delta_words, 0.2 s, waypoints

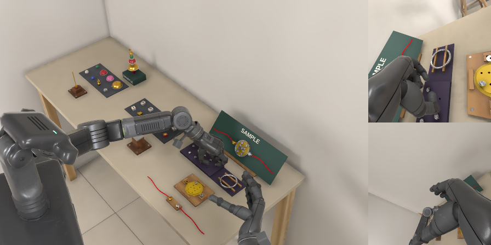R 83 882 706, -63 -17 76, 76 5 64, 96, tips 15 -12 123, 21 106 124, 4 106 125, -13 107 122, -28 104 102. L 58 1202 1066, 8 100 -4, -94 8 32, 15, tips 18 -26 107, 17 -68 108, 7 -43 74, -9 -40 66, -22 -39 59. Camera 1228, -3 68 73, 100 4 0

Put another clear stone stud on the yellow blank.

R right 0 tipaway 0 L right 12 down 8 away 10 tipaway 1 cw 1 open 1t500499500i500500500m500500500r500500500l500500500
